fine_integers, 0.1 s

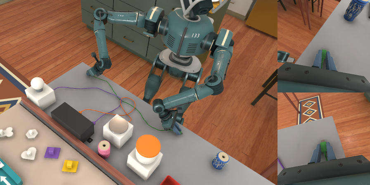R 344 -497 16, -15 -63 -76, -97 23 0, 18. L 499 172 16, -5 70 -71, 100 7 0, 14. Base. Camera 1310 150 1097, -65 -20 -73, -40 91 12
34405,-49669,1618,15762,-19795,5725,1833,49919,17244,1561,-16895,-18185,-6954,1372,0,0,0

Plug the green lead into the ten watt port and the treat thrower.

35480,-48912,3959,16413,-19347,5925,748,50061,17333,2386,-17529,-17767,-7261,0,17,4,4
